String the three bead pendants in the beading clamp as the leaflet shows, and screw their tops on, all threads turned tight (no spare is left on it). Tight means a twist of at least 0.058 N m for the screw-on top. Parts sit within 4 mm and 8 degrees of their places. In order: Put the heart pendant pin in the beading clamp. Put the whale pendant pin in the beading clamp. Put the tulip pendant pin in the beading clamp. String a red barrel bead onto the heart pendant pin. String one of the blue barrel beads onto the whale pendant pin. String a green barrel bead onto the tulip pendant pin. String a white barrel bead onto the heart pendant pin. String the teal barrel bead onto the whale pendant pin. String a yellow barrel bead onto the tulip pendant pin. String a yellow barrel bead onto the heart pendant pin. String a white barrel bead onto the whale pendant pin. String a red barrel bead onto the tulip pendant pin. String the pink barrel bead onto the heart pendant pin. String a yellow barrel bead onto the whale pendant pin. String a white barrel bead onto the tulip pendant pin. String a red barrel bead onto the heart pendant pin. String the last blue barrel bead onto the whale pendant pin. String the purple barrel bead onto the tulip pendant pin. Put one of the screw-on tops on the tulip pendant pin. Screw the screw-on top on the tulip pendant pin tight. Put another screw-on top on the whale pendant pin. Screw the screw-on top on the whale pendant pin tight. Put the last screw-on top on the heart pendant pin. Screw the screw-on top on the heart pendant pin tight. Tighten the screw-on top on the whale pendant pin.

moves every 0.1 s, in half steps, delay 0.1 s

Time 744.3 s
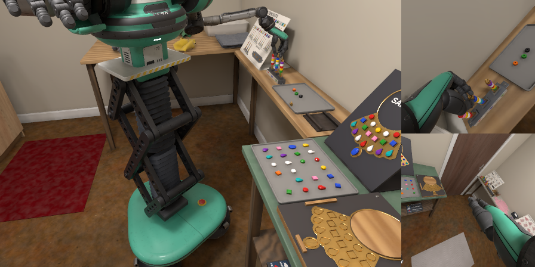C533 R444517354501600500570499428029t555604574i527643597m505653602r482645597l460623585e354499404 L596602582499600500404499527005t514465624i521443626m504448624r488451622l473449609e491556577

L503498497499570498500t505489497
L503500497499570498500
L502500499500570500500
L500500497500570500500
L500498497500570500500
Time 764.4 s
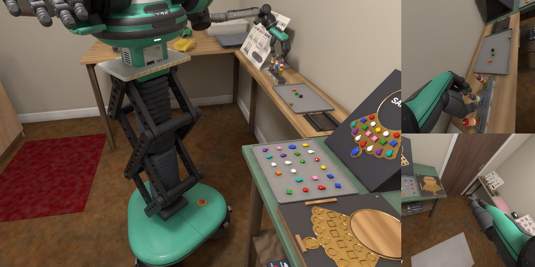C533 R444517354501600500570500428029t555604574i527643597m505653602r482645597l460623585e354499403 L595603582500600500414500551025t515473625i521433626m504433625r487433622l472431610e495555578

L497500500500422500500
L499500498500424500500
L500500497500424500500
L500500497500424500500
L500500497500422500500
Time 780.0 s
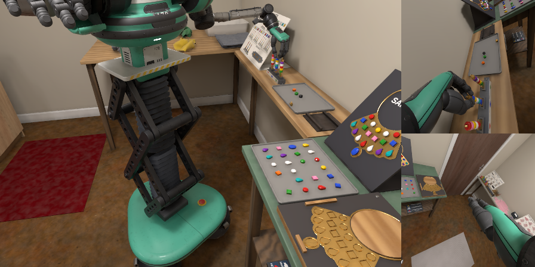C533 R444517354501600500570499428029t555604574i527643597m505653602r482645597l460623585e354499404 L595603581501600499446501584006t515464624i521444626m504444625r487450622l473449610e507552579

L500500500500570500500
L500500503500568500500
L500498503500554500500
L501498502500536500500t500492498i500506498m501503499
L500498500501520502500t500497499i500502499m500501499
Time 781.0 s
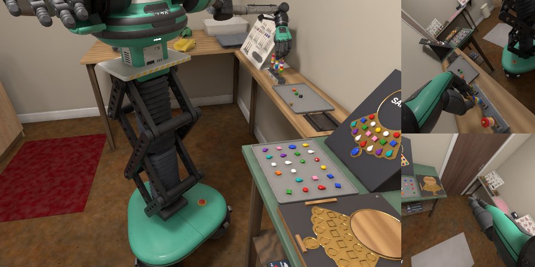C533 R444517354501600500570499428029t555604574i527643597m505653602r482645597l460623585e354499404 L595603581501600499504501600010t515467625i521441626m504442626r487448622l473446610e523545577

L501500502500448500500t500507500i500492500m500491500r500487500l500489500e448518511
L501500502500432500500t500505500r500490499l500487500
L500500503500424500500r500491500
L500500503500422500500l500494500
L500500503500424500500
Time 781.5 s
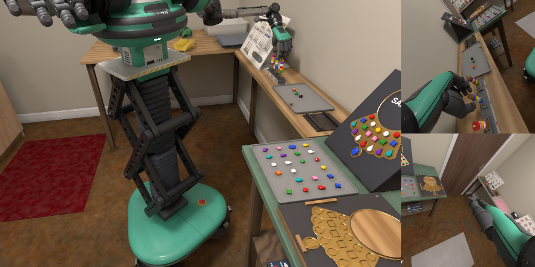C533 R444517354501600500570499428029t555604574i527643597m505653602r482645597l460623585e354499404 L595603582500600499450501586025t515473625i521433626m504433626r487434621l473432610e506552578

L500500500500424500500
L498500501500422500500e432514495
L497500500500422500500
L497500497500424500500
L499498498500424500500
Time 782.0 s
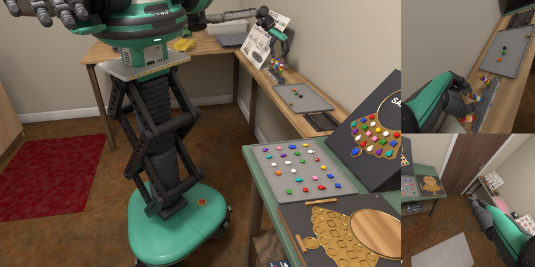C533 R444517354501600500570500428029t555604574i527643597m505653602r482645597l460623585e354500403 L595603582499600499405500531026t515473625i521433626m504433626r487433622l473430610e489556577

L499500498500424500500
L500500497500422500500
L500500497500422500500
L500502497501422502500
L500500497501422502500
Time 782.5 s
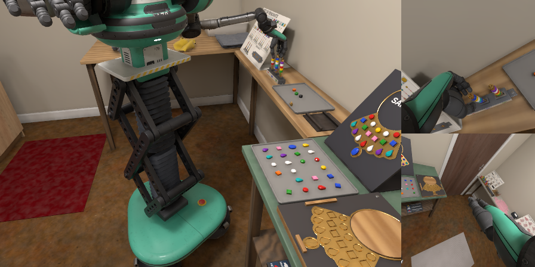C533 R444517354501600500570499428029t555604574i527643597m505653602r482645597l460623585e354500403 L594603582500600499408500460026t515473625i521433626m504433626r487433622l473430610e488564570

L500500497501422502500t500495500i500504500m500504500r500503500l500503499
L500502497500422503500t500493500i500506500m500506500r500505500l500505500
L502502499500426503500i500506500m500506500r500506500l500505500
L502500499500442503500t500494500i500507500m500506500r500506500l500505500
L499500498500460503500t500495500i500507500m500506500r500506500l500506500
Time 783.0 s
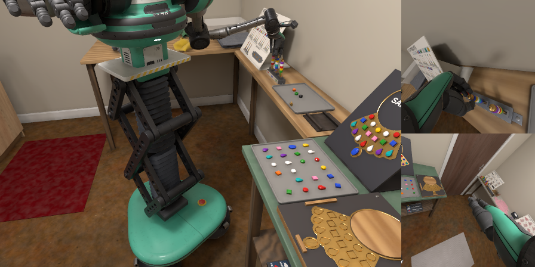C533 R444517354501600500570499428029t555604574i527643597m505653602r482645597l460623585e354500403 L595603582501600499456499410013t515467625i521439626m504439626r487438622l473435610e500573561

L499500498500478503500t500494499i500507499m500506499r500506500l500505500
Lt500500499i500501499m500506499r500506500l500505500
L500502500501498502500t501500499m500506500r500506500l500506500
Lt501494499i499506499m501500500r500506500l500508500
Lt502489497i499508498m501500499
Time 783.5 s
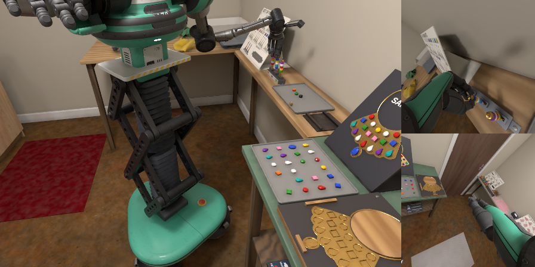C533 R444517354501600500570499428029t555604574i527643597m505653602r482645597l460623585e354500403 L594603582500600499469499405008t514467625i522441626m504448626r487447622l472444610e502573560

Lt502485496i499510497m500500498
L500500500498502501500m500501499
L500500500498514501500i499510496
L500500503500528500500
L500500503500546500500t502488496i499511496e460484521
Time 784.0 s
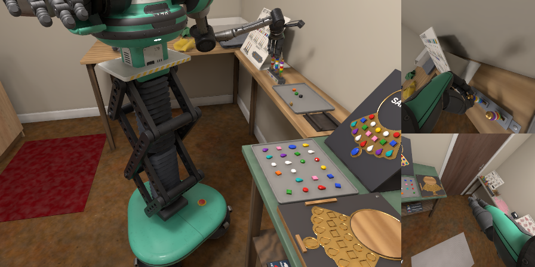C533 R444517354501600500570500428029t555604574i527643597m505653602r482645597l460623585e354500403 L595603581499600499463499407005t514464624i521442626m504447624r487450622l473449609e500573561

L500500503500562500500
L500500503499570498500
L500502503499570498500
L501500502499570498500
L501500502499570498500
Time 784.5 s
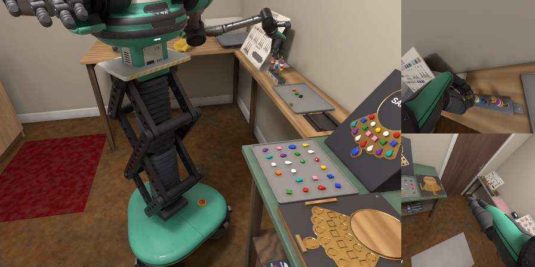C533 R444517354501600500570500428029t555604574i527643597m505653602r482645597l460623585e354499404 L595603582499600500417499444005t514464624i521442626m504447625r487450622l473449609e489566568

L500500503499570498500
L500500503499570498500
L501500502499570498500
L501500502499570498500e517486514
L503500500499572498500
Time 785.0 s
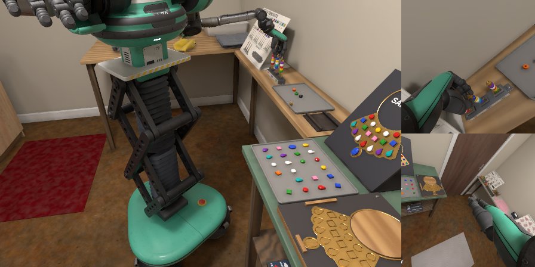C533 R444517354501600500570499428029t555604574i527643597m505653602r482645597l460623585e354499404 L595603582499600500400499506005t514464624i522442626m504447625r487450622l473449609e489557575

L502500499499572498500e536492508
L500500500500570500500
L502500499500570500500
L502500499500570500500
L502500499500570500500
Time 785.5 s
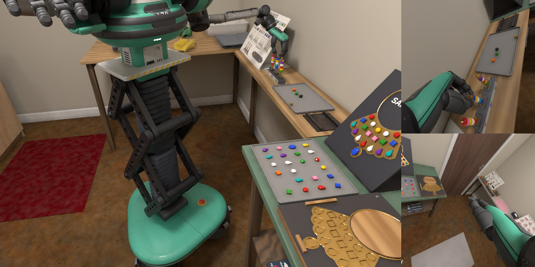C533 R444517354501600500570499428029t555604574i527643597m505653602r482645597l460623585e354499404 L595603582500600499426501567005t514464624i522442626m504447625r487450622l473449609e501554578

L502500499500570500500
L502498499500570500500
L502498499500570500500
L502500499500568500500
L500498500500554500500e557466495
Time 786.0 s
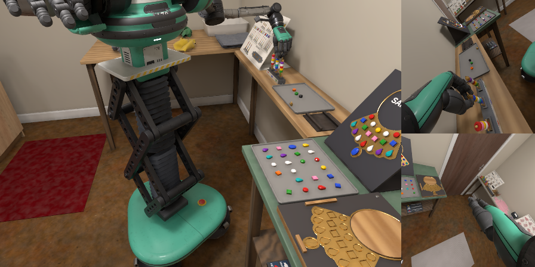C533 R444517354501600500570499428029t555604574i527643597m505653602r482645597l460623585e354499404 L596603581501600499482502598005t514464624i522442626m504446625r487450622l473449609e520547578

L500498500500538500500t502491498i499508498
L500500500500520500500t501497499i500503499
Lt500501500i500499500m500499500r500499500l500499500
Lt500501500m500498500r500498500l500498500
L500500500501496502500t500502500i500498500m500497500r500497500l500497500
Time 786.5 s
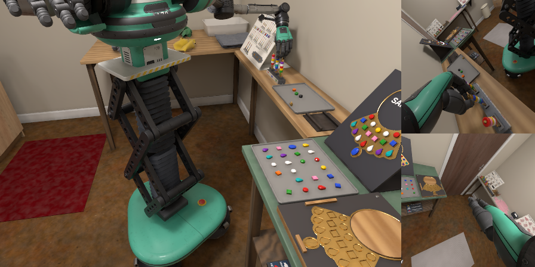C533 R444517354501600500570499428029t555604574i527643597m505653602r482645597l460623585e354499404 L596603581501600498506502600007t514465625i522440626m504446625r487450622l473449609e525543577

L501500502501484502500t500502500i500498500m500497500r500497500l500497500
L500500503500470500500t500505499i500495499m500493500r500493500l500494500
L498500501500448500500t501508499i500493499m500490500r500487500l499487500
L497500503500432500500t501506500i499495499m500491501r500490500l500487500e425524515
L497500503500424500500r500491500
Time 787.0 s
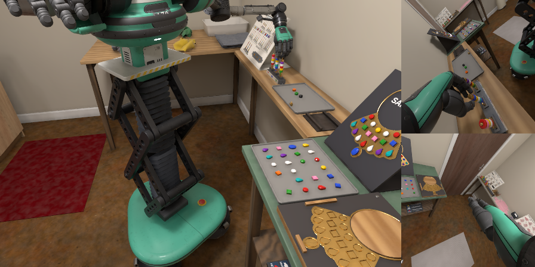C533 R444517354501600500570500428029t555604574i527643597m505653602r482645597l460623585e354499404 L596603581500600499477501597021t514472624i522434625m504437624r487439622l472438610e514548579

L497500503500422500500l501495500
L498498501500422500500l500498500
L498500501502424499500
L497500500502424499500e435532483
L497500500500422500500e446536475
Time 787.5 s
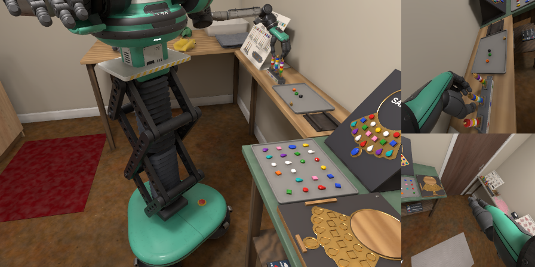C533 R444517354501600500570500428029t555604574i527643597m505653602r482645597l460623585e354499404 L595603582500600500418500557026t515474624i521433625m504433625r487433622l472431609e495555578

L499500498500422500500
L500500497500424500500
L499500498500424500500
L497500497500424500500
L500500497500422500500
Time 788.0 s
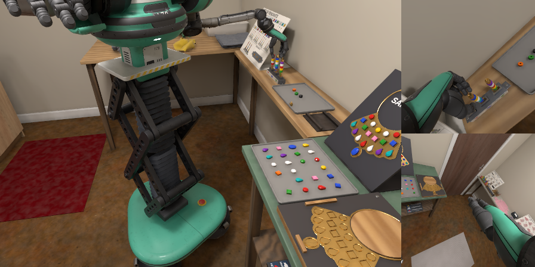C533 R444517354501600500570499428029t555604574i527643597m505653602r482645597l460623585e354499404 L594603582500600499401500488026t515474624i521433625m504433625r487433622l472431609e486562572

L500500497501422502500
L500502497501422502500
L500502497501422502500t500496500i500502500m500503500r500503500l500503500
L500500497500422503500t500494500i500504500m500505500r500506500l500506500
L502500499500426503500i500504500m500505500
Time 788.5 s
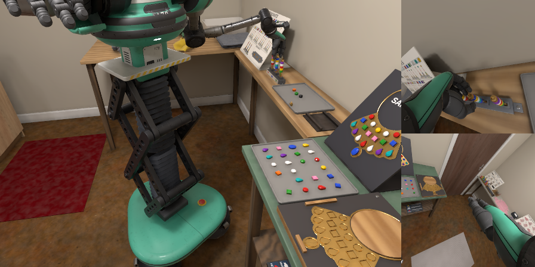C533 R444517354501600500570499428029t555604574i527643597m505653602r482645597l460623585e354499404 L594603582501600499434500425023t515472624i521434625m504435625r487434622l472432610e495572562

L502500499500442503500t500495500i500505500m500505500r500506500l500506500
L500500497501460504500t500495500i500505500m500505500r500506500l500506500
L499500498503480503500i500505500m500505500r500506500l500506500
L500502500501492502500t500495500i500505500m500506500r500506500l500506500
Lt500500499i501500500m500506500r500506500l500506500
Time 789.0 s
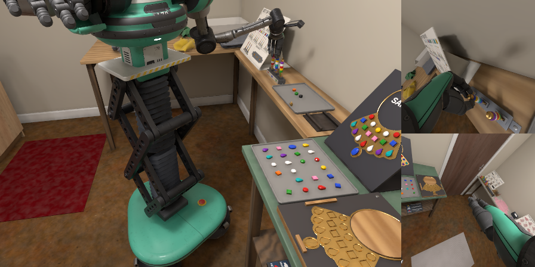C533 R444517354501600500570500428029t555604574i527643597m505653602r482645597l460623585e354499404 L594603582500600500469500405009t515466625i521440626m504443626r487444622l472442610e503575557

Li500499500m500506500
Lt501495499i500504499m500500499
Lt501490498i499507498m500500499
L500500500500502500500t501492498m500499499
L498500501500514500500t501494499
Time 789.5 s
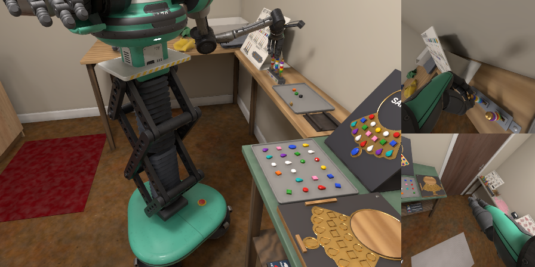C533 R444517354501600500570500428029t555604574i527643597m505653602r482645597l460623585e354499404 L594603581500600499469499405006t515464624i521440626m504447625r487449622l472447610e503575557

L498500501500528500500
L498500501498546501500e461486526
L500500503497562500500t501493498
L500500503499570498500t501492497
L500500503499570498500t501491497i500507498
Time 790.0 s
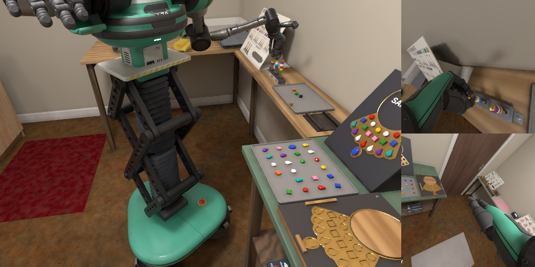C533 R444517354501600500570500428029t555604574i527643597m505653602r482645597l460623585e354499404 L594603582499600499435499424006t515464625i521440626m504447625r487449622l472447610e493571563

L501500502499570498500t501490497i500508498
L501500502499570498500t501489497
L500500503499570498500i499510497m500501499
L500500503499570498500m500502499
L501500502499570498500
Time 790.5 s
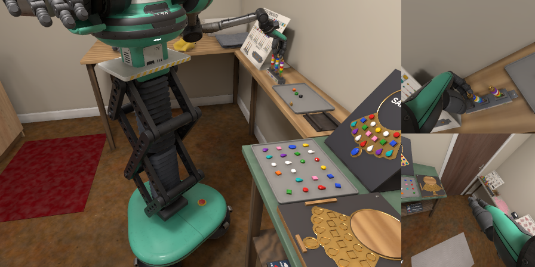C533 R444517354501600500570500428029t555604574i527643597m505653602r482645597l460623585e354499404 L595603582499600500402499480004t514463624i521440626m504447624r487449622l472447610e487562572

L501500502499572498500m500501500
L501500502499572498500
L503500500499570498500
L503500500499570498500
L503500500499570498500
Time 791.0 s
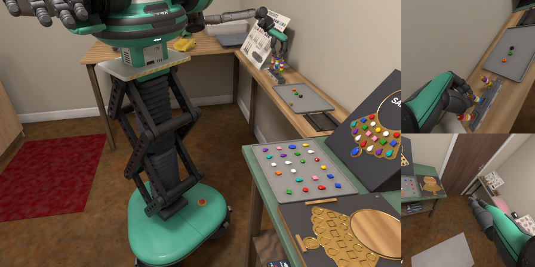C533 R444517354501600500570499428029t555604574i527643597m505653602r482645597l460623585e354499404 L595603582500600500411500545004t514463624i521440626m504448624r487449622l472447610e495555578

L502500499500570500500
L502500499500570500500
L502500499500570500500
L502500499500570500500
L502500499500570500500
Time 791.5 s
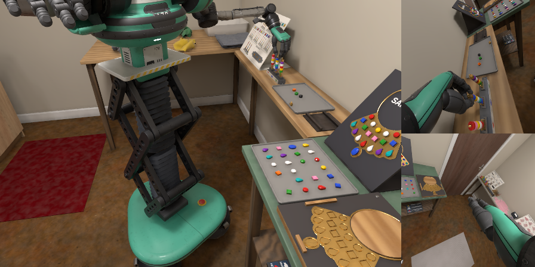C533 R444517354501600500570499428029t555604574i527643597m505653602r482645597l460623585e354499404 L595603581501600499457501590004t514463624i521440626m504448624r487449622l472447610e512550579

L502498499500568500500
L502498499500554500500
L502500499500538500500t502492498i500508498
L500500500501520502500t501497499i500503499
Lt500501500i500499500m500499500r500499500l500499500
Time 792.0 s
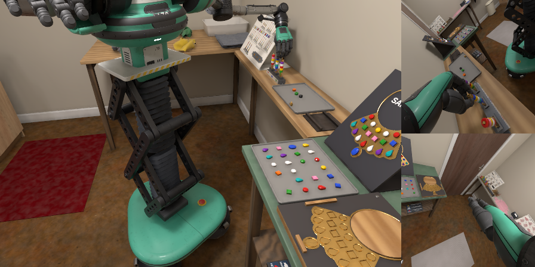C533 R444517354501600500570499428029t555604574i527643597m505653602r482645597l460623585e354499404 L596603581501600498506502600005t514463624i521440626m504448624r487449622l472447610e525544577

Lt500501500i500499500m500498500r500498500l500498500
L500500500500496500500t500502500i500498500m500497500r500497500l500497500
L500500500500484500500t500502500i500498500m500497500r500497500l500497500
L500500503500470500500t500505499i499495499m500492500r500493500l501494500
L500500503500450500500t500508500i500494499m500489501r500487500l500489500e448516513
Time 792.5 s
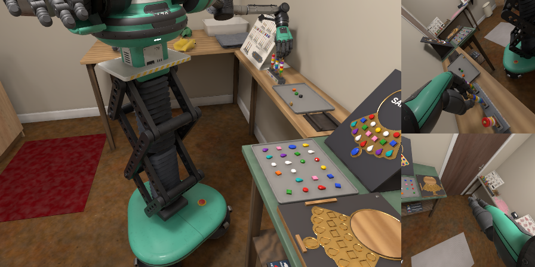C533 R444517354501600500570500428029t555604574i527643597m505653602r482645597l460623585e354499404 L596603581500600499498501600010t514466625i521437626m504445624r487446622l472444610e522546577

L498500501500434500500i500496499m500490501r500489500l500492500
L496498501500426500500t501504500i500499500r500492500l500493500
L497498503500424500500t501494500i500504500m500503500r500505500l500505500
L498500501500424500500i500505500m500505500r500506500
L497500500500428500500i500506500m500505500
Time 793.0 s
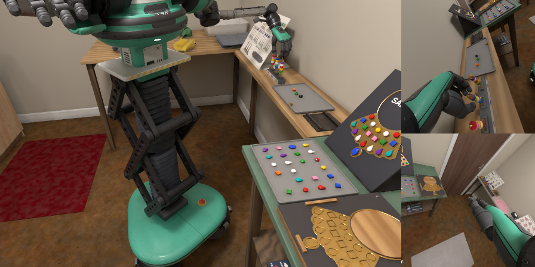C533 R444517354501600500570499428029t555604574i527643597m505653602r482645597l460623585e354500403 L595603582500600499439501579020t515470624i521434626m504436625r487437622l472437610e502553579

L497500500502442499500t500495500i500506500m500505500r500506500l500506500
L500500500500462500500t500496500i500506500m500505500r500506500l500506500
L500500500499480498500t500496500i500506500m500505500r500506500l500506500
L500500500500492500500t500501500i500501500m500505500r500506499
Li500500499m500505500
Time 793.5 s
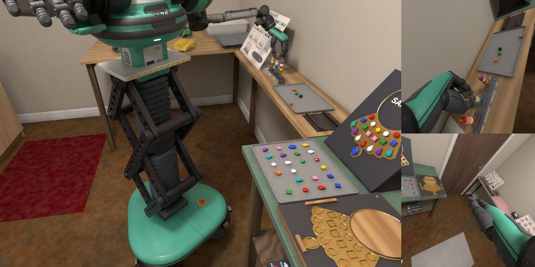C533 R444517354501600500570500428029t555604574i527643597m505653602r482645597l460623585e354500403 L595603582500600499413501550008t515465625i521440627m504444625r487446622l472446610e494555578

L500502500500500500500m500505500
Lt501492498i500506498m500500499l501501500
Lt501488497i500509499m500499499
L500500500500502500500t501487496i500509498m500499498
L500500500500512500500t501487496i499510497m500502499
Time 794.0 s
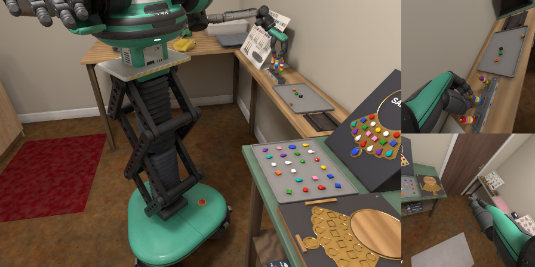C533 R444517354501600500570499428029t555604574i527643597m505653602r482645597l460623585e354499404 L595603582500600499413501550006t515464624i522441626m504446625r487449621l473448610e494555578

L500500500500524500500
L502500499500540500500t502488496i499511496r500501500
L502500499502552499500
L502500499500558500500
L503500497500560500500e559474507
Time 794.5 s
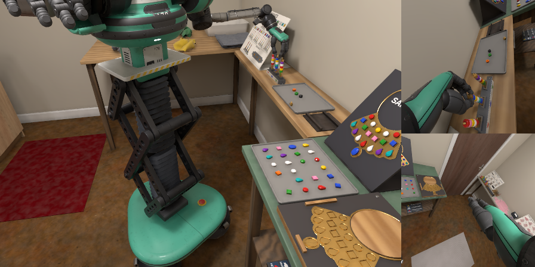C533 R444517354501600500570499428029t555604574i527643597m505653602r482645597l460623585e354499404 L595603582501600499435501576004t514463624i522441626m504448624r487450621l473448610e503553579

L503500497500560500500t503487496
L502500499501560502500t503485495i498512496
L502498499500560500500t503484495m500502499
L502498499500558500500t503483494i498513496
L502500499500546500500i499514495
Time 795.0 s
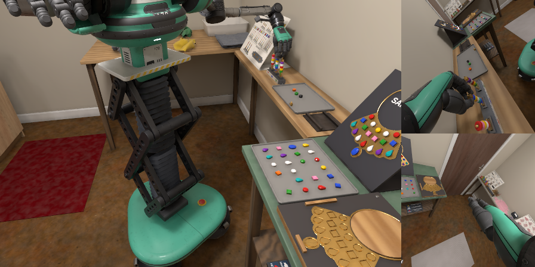C533 R444517354501600500570499428029t555604574i527643597m505653602r482645597l460623585e354499404 L595603581501600498486502599004t515462624i521440626m504448624r487450621l473448610e520546578

L502500499500532500500t502488496i499511496
L500500500501518502500t501496499i500504499m500501500
Lt500501500i500499500m500499500r500499500
Lt500502500i500499500m500498500r500498500l500498500
L500500500500496500500t500502500i500498500m500497500r500497500l500497500
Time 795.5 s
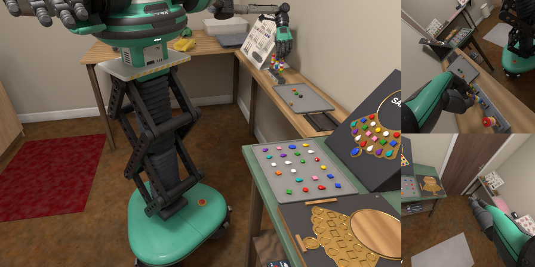C533 R444517354501600500570499428029t555604574i527643597m505653602r482645597l460623585e354499404 L596603581500600499507501600006t515464624i521439627m504448624r487450621l473448610e525544577

L500500500500484500500t500502499i500498499m500497500r500497500l500496500
L498500501500470500500t500505499i500495499m500492500r500493500l501494500
L498500501500452500500t500509500i500494499m500489501r500487500l500489500
L498498501502438499500t500507501i500496500m500490501e431522512
L497498500502430499500r500491500l500494500
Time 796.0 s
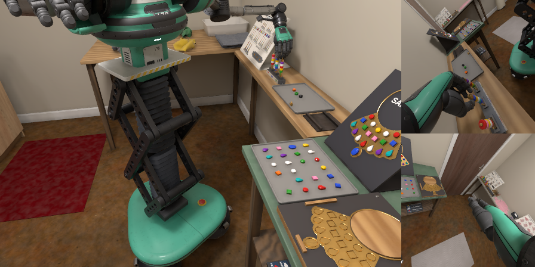C533 R444517354501600500570500428029t555604574i527643597m505653602r482645597l460623585e354499404 L596603581500600499478501598021t515471624i521433626m504437625r487439621l473438610e515548579

L497498500500428500500l500494500
L498500501499430498500
L498500501499432498500i500501499
L499500498500446500500e449508499
L500498500500462500500t500495499i500505499m500502500r500502501l499503500
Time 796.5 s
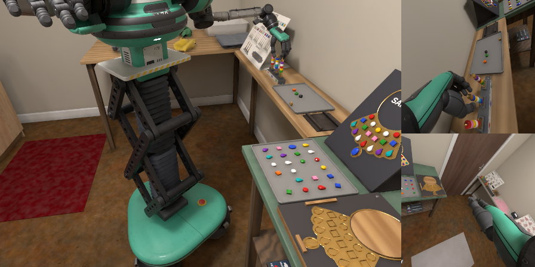C533 R444517354501600500570500428029t555604574i527643597m505653602r482645597l460623585e354499404 L595603582500600499424501565025t515473625i521433625m504434625r487433621l473431610e497553579

L500500500t500493499i500504500m500505500r500504501l499505500
Lt500494500r500504500l500506500
L500502500500500500500i500504500m500505500r501506500l500506499
L500500500500498500500t500497500i500504500m500505500r500506500l500506500
Lt500496500i500504500m500505500r500505500l500506500
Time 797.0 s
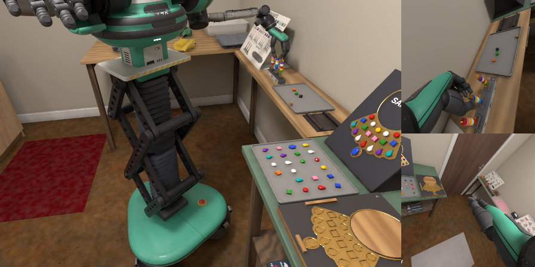C533 R444517354501600500570499428029t555604574i527643597m505653602r482645597l460623585e354499404 L595603582500600500417500555013t515467625i521439625m504439625r487438622l472438609e495553579

Lt500495500i500504500m500505500r500506500l500505500
Lt500501500i499500500m500505500r500506500l500506500
Lm500505500r500506500l500505500
L500500500500502500500t500497499i500502499m501500500l501503500
L500500500500508500500t501489498i500505499m501500499
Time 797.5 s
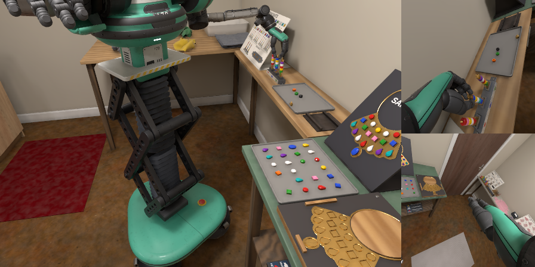C533 R444517354501600500570499428029t555604574i527643597m505653602r482645597l460623585e354499404 L595603581500600500416500555009t515467625i521440625m504447625r487447622l472446610e495553579

L500500500499514498500t502484496i500508498m500501499
L500500500499524498500t501487496m500503498
L500500500500532500500i499510497m500504498r500501500
L502500499500536500500i499511496
L503500500500538500500m500502499
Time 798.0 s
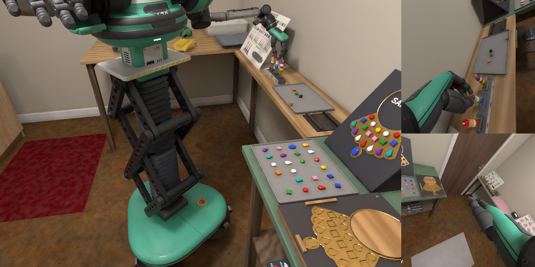C533 R444517354501600500570499428029t555604574i527643597m505653602r482645597l460623585e354499404 L595603581501600499430501571004t515462624i521439626m504447624r487449622l473447609e501552579

L501500502500538500500m500501500
L500500500500536500500
L502500499500536500500
L502498499501536502500
L500498500501536502500
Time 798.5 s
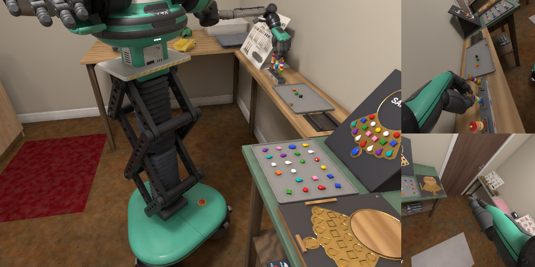C533 R444517354501600500570499428029t555604574i527643597m505653602r482645597l460623585e354499404 L595603581501600499458502591004t515463624i521440626m504448624r487449622l473447609e511549579

L500500500500536500500
L500500500500538500500
L502498499500536500500
L502500499500528500500
L500500500500518500500
